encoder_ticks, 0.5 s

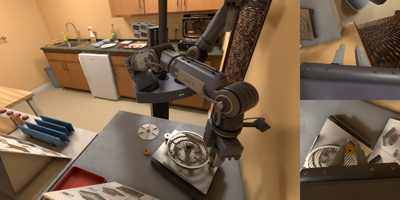R joints -19 76 -16 23 -4 86 116, 675 -52 134, 1 0 -100, 98 -20 1, 26. L joints 25 14 73 77 -29 113 79, 354 159 453, 0 0 -100, -61 79 0, 24. Torso joints 570. Base. Camera 884 -286 539, -82 15 -56, 22 97 -6
1833,2910,1863,2311,2004,3030,3368,26,2337,2209,2883,2922,1719,3332,2942,24,570,0,0,2048

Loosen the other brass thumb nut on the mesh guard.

1850,2912,1935,2298,1939,3040,2647,0,2336,2210,2882,2921,1718,3332,2942,24,570,0,0,2048
